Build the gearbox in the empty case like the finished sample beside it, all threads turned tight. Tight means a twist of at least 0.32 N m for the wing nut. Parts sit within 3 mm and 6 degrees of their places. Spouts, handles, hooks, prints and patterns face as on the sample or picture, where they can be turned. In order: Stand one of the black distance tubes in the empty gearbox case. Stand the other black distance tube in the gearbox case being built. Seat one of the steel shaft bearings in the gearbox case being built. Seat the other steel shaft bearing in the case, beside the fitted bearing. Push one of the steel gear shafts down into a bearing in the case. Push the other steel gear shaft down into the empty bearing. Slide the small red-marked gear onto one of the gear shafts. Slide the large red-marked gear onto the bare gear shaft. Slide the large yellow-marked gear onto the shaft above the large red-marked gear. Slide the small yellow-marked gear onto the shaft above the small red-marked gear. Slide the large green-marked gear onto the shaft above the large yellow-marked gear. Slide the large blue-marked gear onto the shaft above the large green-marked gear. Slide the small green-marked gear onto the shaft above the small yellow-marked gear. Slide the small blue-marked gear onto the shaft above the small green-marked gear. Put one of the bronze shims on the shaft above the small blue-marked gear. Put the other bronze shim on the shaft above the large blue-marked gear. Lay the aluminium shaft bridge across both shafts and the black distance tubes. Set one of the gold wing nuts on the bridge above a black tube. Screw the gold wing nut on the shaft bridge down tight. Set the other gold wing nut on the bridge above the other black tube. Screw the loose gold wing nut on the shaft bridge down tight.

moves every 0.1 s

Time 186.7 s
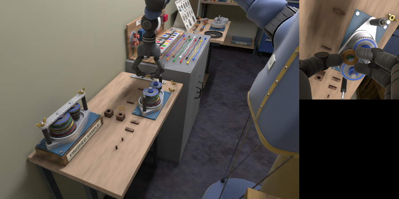C535 R501626482497600500600503494020t500477658i515520660m485520659e560502565

R526504499
R514509498
R506509498
R502505499
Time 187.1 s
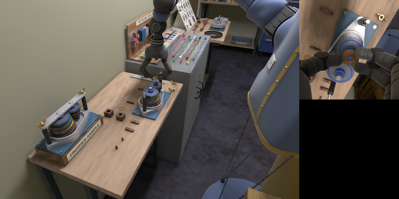C535 R508629482498600500600502494020t500477658i515520660m485520659e561503567

hold
hold
hold
R501502498
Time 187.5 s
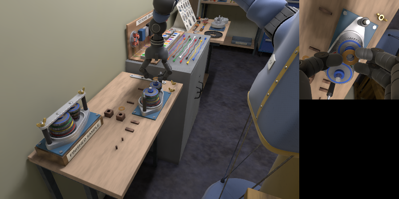C535 R508630482498600500600502494020t500477658i515520660m485520659e561503567

R500505498
R500508498500500499500
R500509498
R500509498500500500500
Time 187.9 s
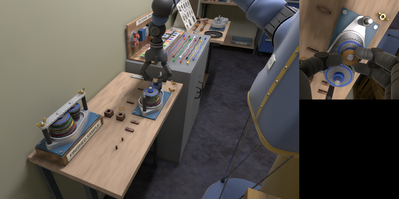C535 R508633482499600500600501494020t500477658i515520660m485520659e559506567

R500507498t500501500
Ri500499500
R501498499t500499500i500501500m500501500
Rt500498500i500503500m500503500
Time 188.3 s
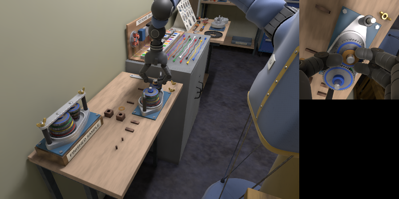C535 R508635482499600500600501494020t500477658i515520660m485520659e559507567

Rt500496500i500504500m500504500
Rt500494500i500507500m500507500
Rt500495500i500506500m500506500
hold
